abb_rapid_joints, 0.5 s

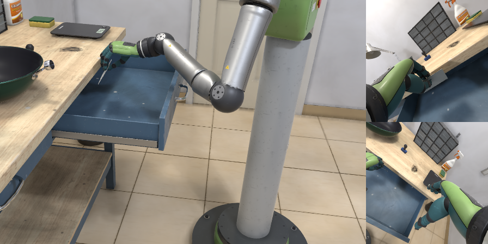R joints 75 24 -62 112 53 -94 51, 514 0 1109, 0 0 -100, 91 41 0, 96, tips 15 -12 123, 21 106 124, 4 106 125, -13 107 122, -28 104 102. L joints 0 32 -20 117 -28 -59 62, 541 300 889, 52 19 -83, -78 -28 -56, 0, tips 15 -42 123, 21 -54 125, 4 -55 124, -13 -52 121, -27 -54 109. Camera -247 1387 1421, 36 -80 -49, -90 -44 5
T_ROB_R: MoveAbsJ [74.9,23.9,-61.5,111.5,53.4,-93.6,50.7], vmax, fine, tool0;
T_ROB_R: g_MoveTo 96.0;
T_ROB_R: Set_thumb [14.9,-12.0,123.1];
T_ROB_R: Set_index [21.1,105.6,124.2];
T_ROB_R: Set_middle [3.9,106.3,125.3];
T_ROB_R: Set_ring [-12.6,106.7,121.6];
T_ROB_R: Set_little [-28.2,104.3,102.2];
T_ROB_L: MoveAbsJ [-0.5,31.8,-20.0,116.6,-28.3,-58.8,61.8], vmax, fine, tool0;
T_ROB_L: g_MoveTo 0.0;
T_ROB_L: Set_thumb [15.3,-41.6,123.5];
T_ROB_L: Set_index [21.3,-54.4,124.8];
T_ROB_L: Set_middle [3.7,-54.7,124.2];
T_ROB_L: Set_ring [-12.7,-52.2,121.1];
T_ROB_L: Set_little [-27.3,-53.8,109.5];

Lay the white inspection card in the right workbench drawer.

T_ROB_L: MoveAbsJ [5.9,29.0,-23.6,104.4,-15.3,-61.2,56.5], vmax, fine, tool0;
T_ROB_L: Set_thumb [15.3,-43.3,123.0];
T_ROB_L: Set_index [21.1,-51.7,123.7];
T_ROB_L: Set_middle [3.7,-55.2,124.1];
T_ROB_L: Set_ring [-12.3,-51.6,120.5];
T_ROB_L: Set_little [-27.2,-53.0,109.5];
